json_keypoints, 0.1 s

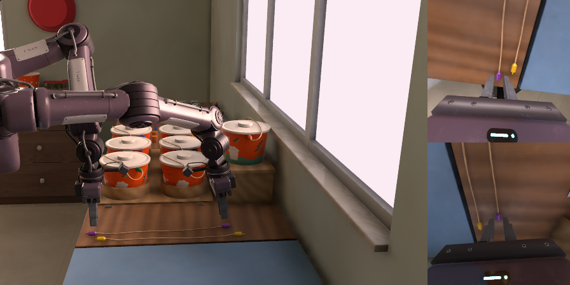R 666 -179 50, 13 -5 -99, 35 94 0, 20. L 320 -46 49, 0 0 -100, -36 -93 0, 20. Base. Camera -26 -1288 644, 49 83 -28, 86 -50 2
{"right": {"points": [650.5, -173.0, 169.2, 659.4, -197.4, 50.4, 673.2, -160.3, 50.4]}, "left": {"points": [320.1, -46.6, 169.0, 312.9, -64.9, 48.9, 326.9, -27.8, 49.0]}, "base": [0.0, 0.0, 0.000]}

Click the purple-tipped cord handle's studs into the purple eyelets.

{"right": {"points": [651.2, -172.5, 167.0, 660.3, -196.9, 48.2, 674.2, -159.8, 48.2]}, "left": {"points": [320.0, -46.4, 166.5, 312.9, -64.9, 46.5, 327.0, -27.9, 46.4]}, "base": [0.0, 0.1, 0.000]}
